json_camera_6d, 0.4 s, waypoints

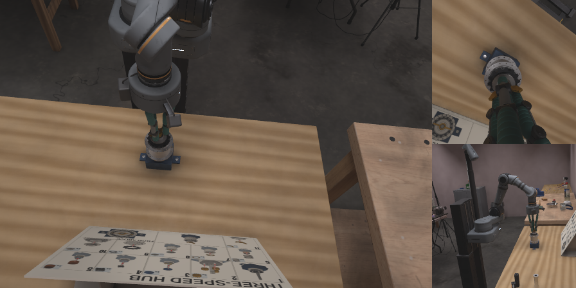R -141 -32 759, -12 51 85, 32 -80 52, 19. Base. Camera 795, 12 -51 -85
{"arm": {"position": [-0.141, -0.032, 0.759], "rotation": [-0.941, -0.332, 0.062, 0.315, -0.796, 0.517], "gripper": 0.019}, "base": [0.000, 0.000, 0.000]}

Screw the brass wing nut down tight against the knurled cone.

{"arm": {"position": [-0.141, -0.033, 0.760], "rotation": [-0.932, -0.354, 0.080, 0.343, -0.786, 0.515], "gripper": 0.034}, "base": [0.000, 0.000, 0.000]}
